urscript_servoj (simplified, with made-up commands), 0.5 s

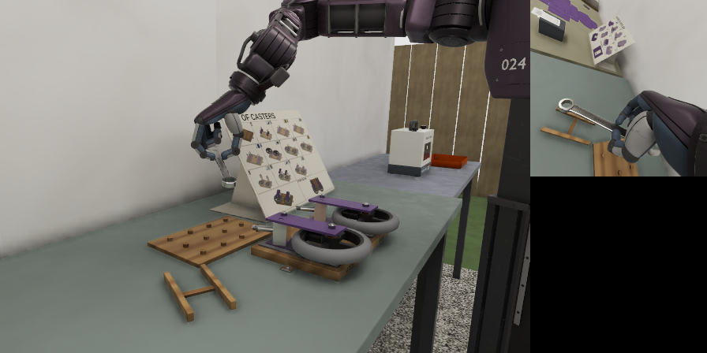R joints 104 63 -125 114 46 -57 88, 504 -283 206, 1 3 -100, 95 -32 0, 4, tips 13 26 91, 15 47 93, 6 38 53, -8 36 47, -18 36 43. Torso joints 773. Base. Camera 748 266 307, -51 -83 -21, -85 52 1
servoj([1.8186, 1.1059, -2.1829, 1.9826, 0.8037, -0.9992, 1.5386])
rq_move(243)
set_thumb([0.013, 0.026, 0.091])
set_index([0.015, 0.047, 0.093])
set_middle([0.006, 0.038, 0.053])
set_ring([-0.008, 0.036, 0.047])
set_little([-0.018, 0.036, 0.043])
set_torso([0.773])
set_base([0.000, 0.000, 0.0000])

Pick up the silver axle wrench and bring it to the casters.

servoj([1.8183, 1.1001, -2.1818, 1.9816, 0.8053, -1.0021, 1.5410])
rq_move(253)
set_thumb([0.015, 0.034, 0.087])
set_index([0.016, 0.041, 0.089])
set_ring([-0.008, 0.035, 0.048])
set_base([-0.044, -0.039, 0.0908])
